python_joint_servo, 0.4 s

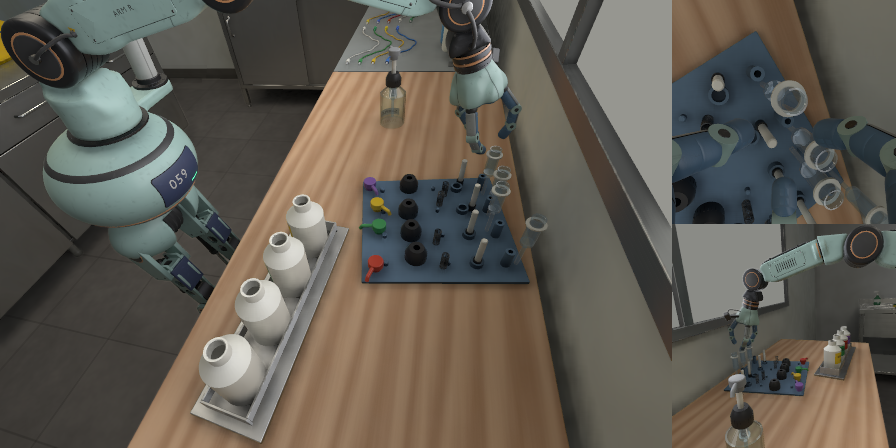R joints -9 66 36 -1 53 58, 780 118 173, 34 4 -94, 63 -75 19, 44, tips 0 -30 146, 26 15 146, -26 15 146. Torso joints 319. Base. Camera 681 -489 556, -25 63 -73, 96 27 -10
arm.servo_j([-0.155, 1.159, 0.636, -0.026, 0.922, 1.004])
arm.gripper.move(0.044)
arm.move_thumb(0.000, -0.030, 0.146)
arm.move_index(0.026, 0.015, 0.146)
arm.move_middle(-0.026, 0.015, 0.146)
torso.move(0.319)
base.move(0.000, 0.000, 0.000)

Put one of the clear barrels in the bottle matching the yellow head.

arm.servo_j([-0.155, 1.158, 0.634, -0.026, 0.924, 1.004])
arm.gripper.move(0.045)
arm.move_thumb(0.000, -0.031, 0.146)
base.move(0.022, -0.009, 0.038)
